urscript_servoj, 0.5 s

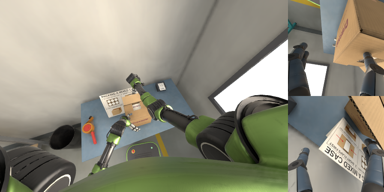R joints -22 35 52 -34 -64 -119, 685 -40 295, 0 0 -100, -86 51 0, 126, tips 0 -79 143, 12 77 145, -12 78 145. L joints -27 -29 118 -9 -42 -119, 348 28 286, 11 -55 -83, 96 28 -6, 126, tips 0 80 143, 12 -78 144, -12 -78 145. Torso joints 838. Base. Camera 100 -10 1113, 51 -9 -86, -17 -99 0
servoj([-0.3787, 0.6041, 0.9069, -0.5979, -1.1152, -2.0702]) # right
rq_move(0) # right
set_thumb([0.000, -0.079, 0.143]) # right
set_index([0.012, 0.077, 0.145]) # right
set_middle([-0.012, 0.078, 0.145]) # right
servoj([-0.4770, -0.5003, 2.0551, -0.1606, -0.7284, -2.0686]) # left
rq_move(0) # left
set_thumb([0.000, 0.080, 0.143]) # left
set_index([0.012, -0.078, 0.144]) # left
set_middle([-0.012, -0.078, 0.145]) # left
set_torso([0.838])
set_base([0.000, 0.000, 0.0000])

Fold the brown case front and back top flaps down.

servoj([-0.3900, 0.4929, 1.1645, -0.5683, -1.2434, -2.1475]) # right
set_index([0.012, 0.079, 0.144]) # right
servoj([-0.4794, -0.4993, 2.0510, -0.1521, -0.7378, -2.0718]) # left
set_thumb([0.000, 0.076, 0.144]) # left
set_index([0.012, -0.077, 0.145]) # left
set_base([0.000, 0.000, 0.0002])
